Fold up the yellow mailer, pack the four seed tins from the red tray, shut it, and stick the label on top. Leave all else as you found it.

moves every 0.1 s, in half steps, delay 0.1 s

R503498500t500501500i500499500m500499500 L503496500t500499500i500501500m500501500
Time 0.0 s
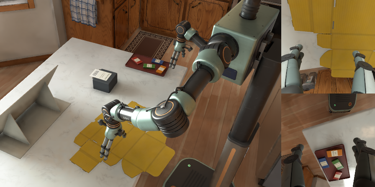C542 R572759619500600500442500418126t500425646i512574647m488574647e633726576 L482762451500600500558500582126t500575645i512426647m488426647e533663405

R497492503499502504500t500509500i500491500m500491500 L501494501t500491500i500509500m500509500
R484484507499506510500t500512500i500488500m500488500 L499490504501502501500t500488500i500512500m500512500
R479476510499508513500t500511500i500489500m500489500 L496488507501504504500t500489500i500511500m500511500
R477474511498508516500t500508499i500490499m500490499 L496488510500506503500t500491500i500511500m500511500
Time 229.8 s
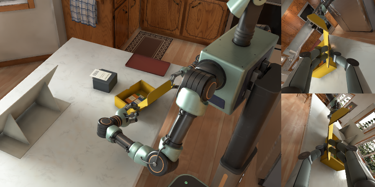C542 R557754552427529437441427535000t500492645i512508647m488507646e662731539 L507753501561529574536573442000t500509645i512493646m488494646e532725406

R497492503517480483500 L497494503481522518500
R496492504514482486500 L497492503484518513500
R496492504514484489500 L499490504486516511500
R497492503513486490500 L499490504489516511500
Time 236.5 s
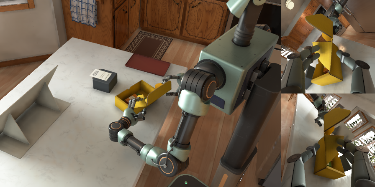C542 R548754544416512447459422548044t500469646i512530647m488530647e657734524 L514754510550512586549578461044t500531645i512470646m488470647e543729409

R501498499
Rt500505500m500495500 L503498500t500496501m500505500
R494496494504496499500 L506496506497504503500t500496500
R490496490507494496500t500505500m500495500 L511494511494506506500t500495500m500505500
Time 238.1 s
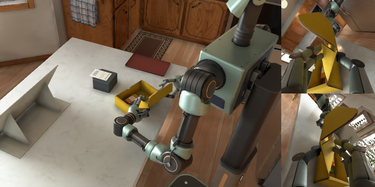C542 R543755537418516445456422544020t500483644i512523646m488517645e650735518 L520755515553516584545578457022t500518644i512476646m488482645e547732413

Rt500507498i500495499m500494499 Lt500495499i500504499m500505499
Rt500507498i500496499m500493498 Lt500494498i500505499m500507498
Rt500507498i500495499m500492498 Lt500494498m500508498
R503498500t500507498i500495499m500491497 Lt500494498i500504499m500509498
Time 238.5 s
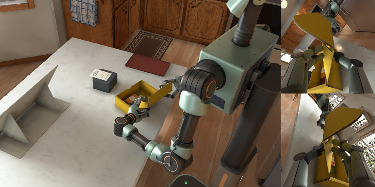C542 R543755537418516445455422544012t500487643i512518645m488515645e650735518 L520755515553516583545578456015t500514643i512480645m488484645e548732413

Rt500507498i500495499m500491497 Lt500494498i500504499m500509498
Rt500504499i500498500m500493498 Lt500498500i500501500m500505499
Rt500500501i500501501m500497500 Lt500500501i500500501
Rt500502500i500501500m500496499
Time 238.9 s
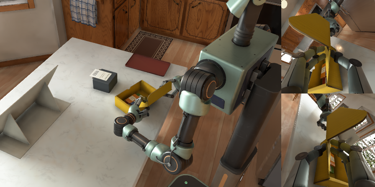C542 R543755537418516445455422544006t500490643i512514644m488511645e650735518 L520755515553516583545578456008t500511643i512484644m488488645e548732413

Rt500504499i500499500m500495499 Lt500497500i500502501m500505499
Rt500506498m500494498 Lt500494498i500504499m500506498
Rt500507497i500496499m500492497 Lt500493498i500505499m500508498
Lt500493498i500505499
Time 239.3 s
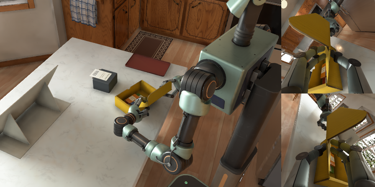C542 R543755537418516445455422544005t500490644i512514645m488511646e650735518 L520755514553516583545578456006t500510643i512485645m488489645e548732413

Rt500509496i500494498m500489496 Lm500509497
Rt500511495i500493498m500487495 Lt500492497i500505499m500511496
Rt500512494i500492497 Lt500489495i500507497m500513495
Rm500487495 Lt500488494i500507497m500513494
Rt500513494i500492497
R503498500t500508497i500495498m500492497 Lt500492497i500505499m500509497
R503496503t500501500i500499500m500499500 L499496499t500499500i500501500m500501500
R503494506t500499500i500501500m500501500 L496494499t500501500i500499500m500499500
R506494509t500498500i500503500m500503500 L494492497t500502500i500497500m500497500
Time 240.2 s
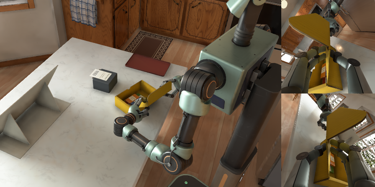C542 R543755538418516445455422544004t500490644i512512644m488511646e650735518 L520755514553516583545578456004t500510644i512487645m488489646e547732413

R507492510t500497499i500504499m500504499 L492492494t500503500i500496500m500496500
R507492513t500492500i500507500m500507500 L489492491t500507500i500493500m500493500
R510492516t500482500i500517501m500517500 L486492489t500518500i500483501m500483500
R517494520t500481500i500519501m500514500 L482494484t500519499i500481500m500486500
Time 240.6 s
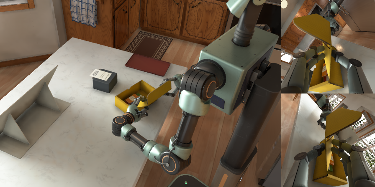C542 R544754540418516445455422544015t500485645i512518645m488515646e651735520 L518754514553516583545578456015t500515645i512482646m488485646e545731412

R522494523t500485500i500518501m500510500 L478494480t500516499i500482500m500490500
R527498527t500496501i500513501 L476496473t500504500i500487500
R532500530t500501501i500501501m500501501 L473500467t500498501i500499500
R539502534t500503501i500495501 L469502460i500505501
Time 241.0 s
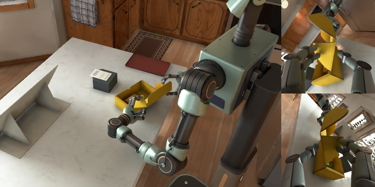C542 R548753545418516445455422544049t500467645i512538646m488529646e656734526 L513753509553516583545578456050t500534644i512462646m488471646e541729409

R544502538t500502500i500492500 L465500456i500508500
R549500544i500492500 L459500450i500508500
R542498540 L465500459i500505500
R524498521i500497500 L480498477
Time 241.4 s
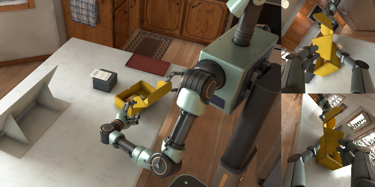C542 R556753553418516445455422544044t500470646i512532647m488529647e666731536 L505753500553516583545578456043t500530646i512468646m488471646e534724403

R508500506
hold
hold
hold
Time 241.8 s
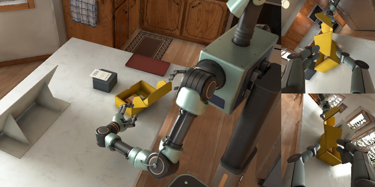C542 R559754556418516445455422544042t500470645i512529647m488529647e668729540 L502753498553516583545578456042t500530646i512470646m488471646e532723402

Rt500497500i500502500m500503500
Rt500489500i500511500m500511500
Rt500481500i500519500m500519500
Rt500475500i500525500m500525500
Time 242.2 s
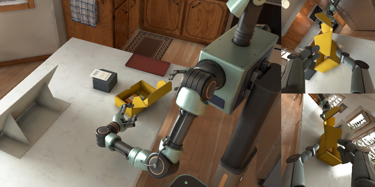C542 R559754556418516445455422544053t500464646i512534647m488534647e668729540 L502753498553516583545578456042t500530646i512471646m488471646e532723402

Rt500474500i500528500m500528500
Rt500472499i500528499m500528499
Rt500474496i500528494m500528494
Rt500473489i500527488m500528488
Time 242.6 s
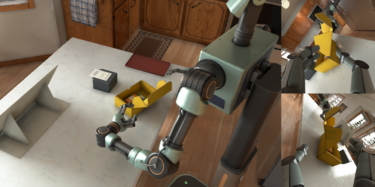C542 R559754556418516445455422544118t500432646i512567647m488567647e668729540 L502753498553516583545578456042t500530646i512471646m488471646e532723402

Rt500473483i500529484m500529484
Rt500477483i500524485m500524485
hold
hold
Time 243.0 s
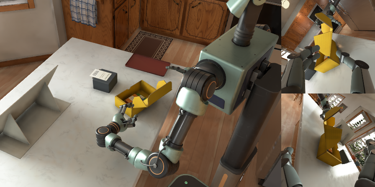C542 R559754556418516445455422544126t500402629i512598631m488598631e668729540 L502753498553516583545578456042t500530646i512471646m488471646e532723402

R486510508490500487500t500501501i500499501m500499501 L492486483514506517500t500503500i500498500m500497500
R467524518479500476500t500502502 L483476469525512534500t500511500i500489500m500489500
R456530527473500470500 L489478472531514543500t500519500i500481500m500481500
R456532529473500467500t500503502i500497502m500498502 L503484486531514545500t500521500i500479500m500479500
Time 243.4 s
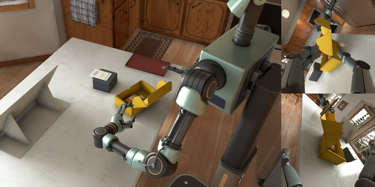C542 R555757558420519443447432551126t500400628i512600630m488600630e663731541 L500750494555515582530588464052t500536646i512466647m488466646e530721400

R457536534473502467500t500501500i500499500m500499500 L516488496529514547500
R462536532475502469500 L524490502529514547500
R460536534475502469500t500499499 L530492504532516547500
R459536532475502469500 L532494507531516545500m500498500
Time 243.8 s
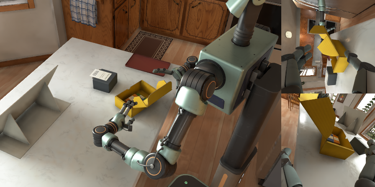C542 R546765565425525439435458563126t500402628i512598631m488598631e648734546 L503749493558516580494599484088t500553646i512448647m488448646e529719398

R457536531475502469500 L534496512532514544500i500499500
R460534528478502469500 L538494516532514541500
R466528522479502473500 L547492522528512534500
R476522518483502477500 L551490526522508523500
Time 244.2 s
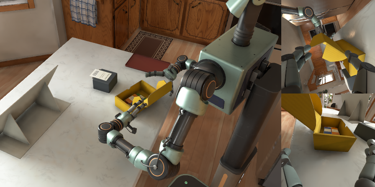C542 R537773572430530435429485569126t500401628i512598632m488598631e631732554 L510748496561516577464593509089t500554646i512447646m488447647e532721399

R483514511486500483500 L545492523517506517500
R490508507492500489500 L530494516511504511500
L516496507
hold
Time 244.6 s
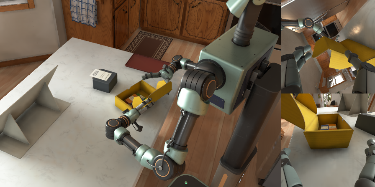C542 R533776574433531432428500570126t500401628i512598632m488598631e621728559 L518746500563514577455587521089t500554646i512447647m488447647e538724401

R501498499500500500500
L501498499
hold
R499500496499500501500t500504504i500495503m500495503
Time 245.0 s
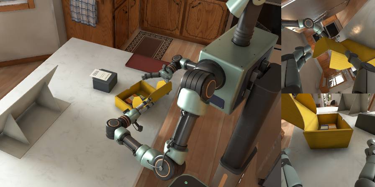C542 R533776574433531432428500570126t500401628i512598632m488598631e621728559 L518746500563514577455587521089t500554646i512447647m488447647e538724401

R480506477491500508500t500511510i500487509m500487509
R463512460486500514500t500511509
R462510459489500511500t500512509i500489507m500489507
R473502470t500514509i500488507m500489507
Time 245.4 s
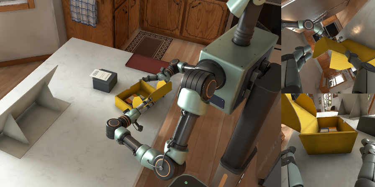C542 R528778569432522430428500570126t500410636i512587639m488587639e617727559 L518746500563514577455587521089t500554646i512447647m488447647e538724401

R486498483t500512508i500486507m500486507
R493498490t500511506m500488506 L504498499501500501500
Rt500502500i500501499m500488503
Rt500504501i500498501m500499500 L504498501
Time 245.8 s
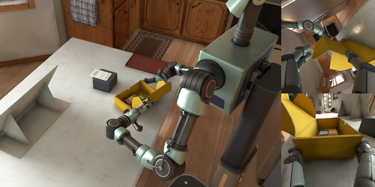C542 R524778566432521430428500570126t500420643i512578644m488576645e613727557 L518746500563514577454586521089t500554646i512447647m488447647e538724401

Rt500514505i500489504m500492503 L510500510
Rt500526508i500481507m500485506 L518502521
Rt500528507i500480506m500481506 L524502527
Rt500532508i500475508m500474507 L527502527499500499500
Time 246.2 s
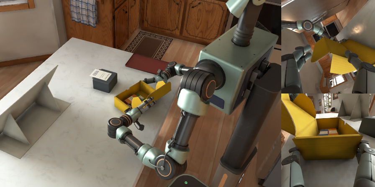C542 R524778565432521430428500570126t500424644i512576645m488575645e613727557 L520747503563514577454586521089t500554646i512447647m488447647e540726403

R501498499 L524502524
L522502526
L522502526
L521502524
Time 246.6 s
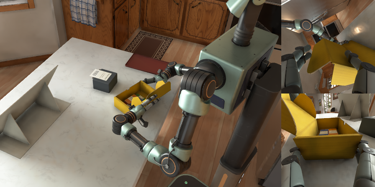C542 R524778566432521430428500570126t500424644i512575645m488574646e613727557 L525748509563514577455587521089t500554646i512447647m488447647e545729408

L514500514
hold
hold
hold
hold
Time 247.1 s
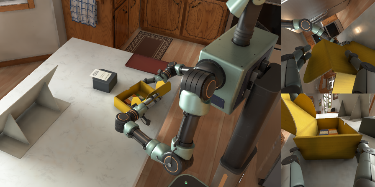C542 R524778565432521430428500570126t500424644i512575645m488574646e613727557 L527748512563514577455587521089t500554646i512447647m488447647e548731412

L492496497t500495500i500504500m500504500
L480490497497502497500i500505500m500505500
L469478511483498480500i500505500m500505500
L463468528468494459500m500504500
L459464538459490450500t500503500i500501500m500501500
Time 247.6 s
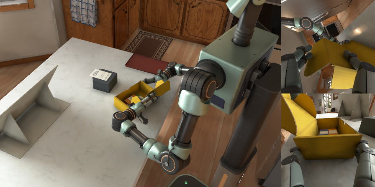C542 R524778565432521430428500570126t500424644i512575645m488574646e613727557 L523746512563514576460590516081t500549646i512451646m488451647e544731413

L459468541457490447500t500497500i500505500m500505500
L454478542457490447500t500490500i500510500m500510500
L453486544458490449500t500485500i500512500m500513500
L452494542457490447500t500501500i500497500m500499500
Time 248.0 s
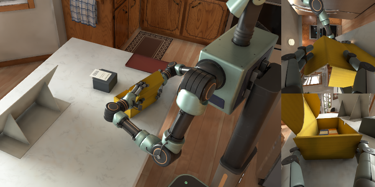C542 R524778565432521430429500570126t500424644i512575645m488574646e613727557 L514740521563514576497599485075t500547646i512456646m488454647e537732424

L452500542457490447500t500506500
L453508541457490447500t500510499i500492500m500493500
Ri500477507 L454516539458490449500t500504500m500495500
L456524538458490449500t500501500
